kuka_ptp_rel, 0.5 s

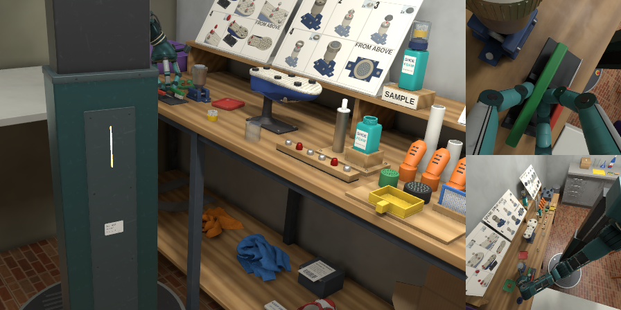R joints 41 31 61 -36 -77 -147, 358 -367 35, -39 3 -92, -19 98 11, 8, tips 0 -23 155, 6 4 148, -5 3 149. Torso joints 741. Base. Camera -1240 322 504, 79 -48 -38, -50 -87 6

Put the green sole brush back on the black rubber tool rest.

PTP_REL {A1 -0.03, A2 0.19, A3 -1.57, A4 -0.19, A5 1.13, A6 1.00}
GRIP(0.0)
